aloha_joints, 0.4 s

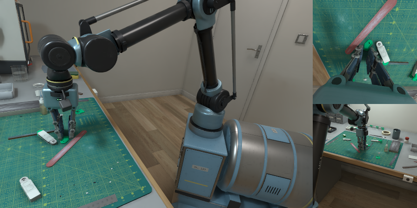R joints -50 30 115 -6 91 108, 752 558 25, 6 -7 -100, 84 54 1, 18. Camera 391 964 371, 17 -90 -41, -96 -23 12
[-0.878, 0.522, 2.004, -0.100, 1.583, 1.879, 0.15]

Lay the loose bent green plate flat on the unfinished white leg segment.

[-0.878, 0.515, 1.988, -0.101, 1.582, 1.880, 0.11]
